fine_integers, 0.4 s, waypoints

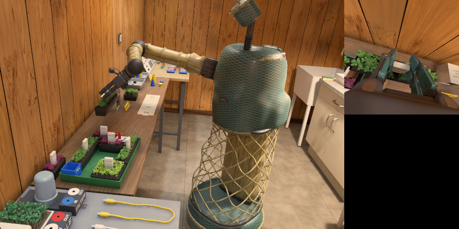R 717 -421 1050, 49 -53 -69, -73 -69 1, 36. Base. Camera 1454 908 1575, -63 -67 -39, -74 66 6
71699,-42120,104992,24162,-10342,10260,3557,0,0,0

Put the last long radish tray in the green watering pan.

80903,-30735,105069,24032,-10505,10290,2579,2,1,0
